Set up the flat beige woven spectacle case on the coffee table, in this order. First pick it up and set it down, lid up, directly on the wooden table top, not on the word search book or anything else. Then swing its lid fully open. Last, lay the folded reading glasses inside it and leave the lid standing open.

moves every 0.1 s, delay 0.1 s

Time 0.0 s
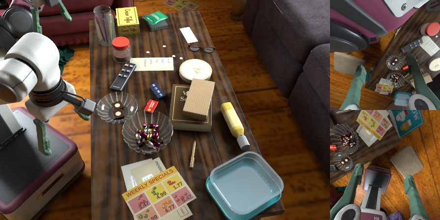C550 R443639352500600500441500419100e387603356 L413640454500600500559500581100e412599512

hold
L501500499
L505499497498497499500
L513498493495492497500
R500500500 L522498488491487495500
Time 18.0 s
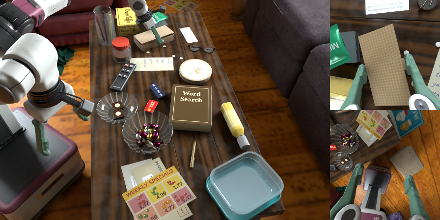C550 R443639351500600500441500419100e386602357 L489714544533593518549500413092e417643524

L501503500490499494500
L500503502495499497500
L499502503499500500500
L499501504502500501500
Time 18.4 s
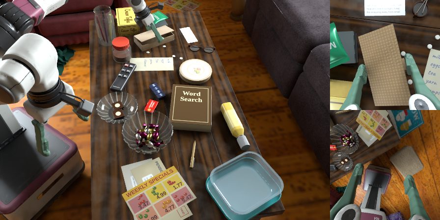C550 R443639351500600500441500419100e386602357 L490713544537592510549490414092e415641525

R501500501 L499500503503500501500
L498500502
R500500500
hold
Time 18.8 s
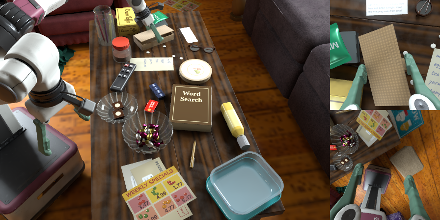C550 R443639352500600500441500419100e386602357 L489713545536592513550492413092e415641525

L500499500
hold
L501499500500500500510
L501500499
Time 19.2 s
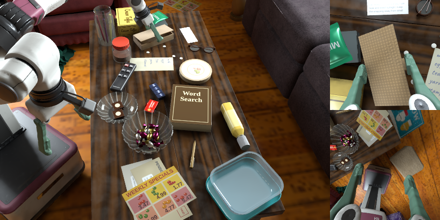C550 R444639352500600500441500419100e387603356 L489713546536592513550492413092e415640526

L500500499
hold
hold
hold
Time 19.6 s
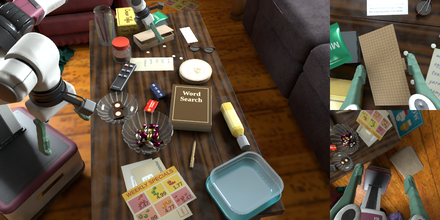C550 R443639352500600500441500419100e387603356 L489713545536592513550492414100e415641526

L500499500
L500493499501500502500
L501489497503499504500
L502488494506499508500
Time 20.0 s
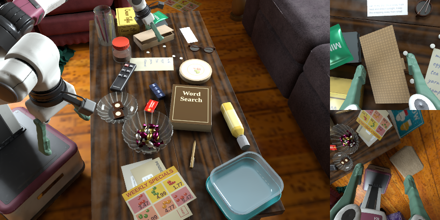C550 R443639352500600500441500419100e387603356 L489711545534593514550494414100e415639525

R500500500 L502488492510499513500
L502487492514499517500
L503485492515499518500
L503486492514498517500
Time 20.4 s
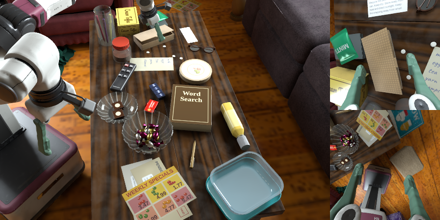C550 R443639352500600500441500419100e387603356 L490706542515594530549519415100e423640521

L502488493512498514500
L501491494508499510500
L501494496505499507500
L500497498
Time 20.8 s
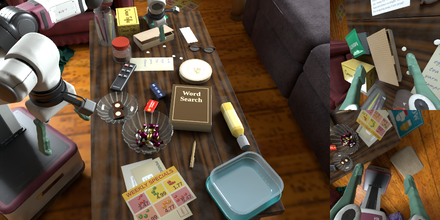C550 R444639352500600500441500419100e387603356 L491701539498590544546540421100e433646513

Re499497502
hold
L500500500
L500501499501500501460
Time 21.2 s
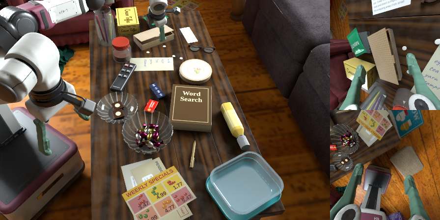C550 R443639352500600500441500419100e386602357 L491700539496589545546542422100e434646511

L501502499504500502460
L501504498507500504460
L501506497509500505500
L501506498509500505460
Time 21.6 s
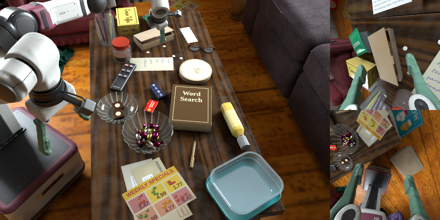C550 R443639352500600500441500419100e386602357 L491702538492585552544550425095e436648509

L500507499506500504460
L499508500503500502500
L498508502
L498507504
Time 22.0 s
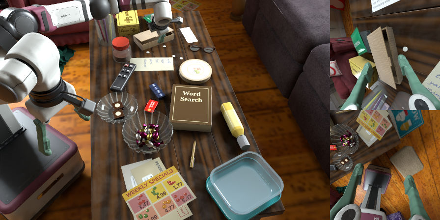C550 R443639352500600500441500419100e386602357 L491706538488580558541557429055e438653505

L497505505
L497503505
L498499504
L498495503
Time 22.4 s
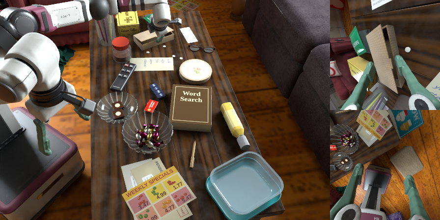C550 R443639352500600500441500419100e386602357 L490707540488580558541557429051e438653506

L497491503
L497488504
L497485505
L496483507
